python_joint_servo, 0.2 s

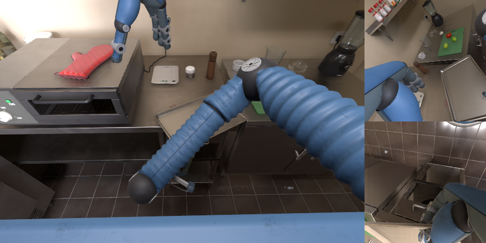R joints 85 -7 55 113 45 115 154, 523 -50 925, 90 -44 9, 8 -5 -100, 0, tips 27 64 197, 38 87 200, 7 90 197, -22 91 193. L joints 165 8 21 108 -7 -27 -27, 619 112 1272, 6 16 -99, -71 70 7, 154, tips 27 18 196, 37 -167 198, 7 -168 200, -22 -169 194. Torso joints 319. Camera 100 1 1483, 69 -1 -73, -2 -100 0
right.servo_j([1.482, -0.129, 0.960, 1.970, 0.785, 1.998, 2.688])
right.gripper.move(0.000)
right.move_thumb(0.027, 0.064, 0.197)
right.move_index(0.038, 0.087, 0.200)
right.move_middle(0.007, 0.090, 0.197)
right.move_ring(-0.022, 0.091, 0.193)
left.servo_j([2.883, 0.137, 0.363, 1.893, -0.126, -0.472, -0.477])
left.gripper.move(0.154)
left.move_thumb(0.027, 0.018, 0.196)
left.move_index(0.037, -0.167, 0.198)
left.move_middle(0.007, -0.168, 0.200)
left.move_ring(-0.022, -0.169, 0.194)
torso.move(0.319)

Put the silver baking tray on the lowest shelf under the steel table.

right.servo_j([1.545, -0.104, 0.827, 2.107, 0.629, 1.966, 2.691])
right.move_thumb(0.029, 0.090, 0.187)
right.move_index(0.036, 0.068, 0.192)
right.move_middle(0.007, 0.088, 0.196)
right.move_ring(-0.022, 0.087, 0.192)
left.servo_j([2.883, 0.136, 0.364, 1.893, -0.125, -0.470, -0.476])
left.move_thumb(0.027, 0.018, 0.197)
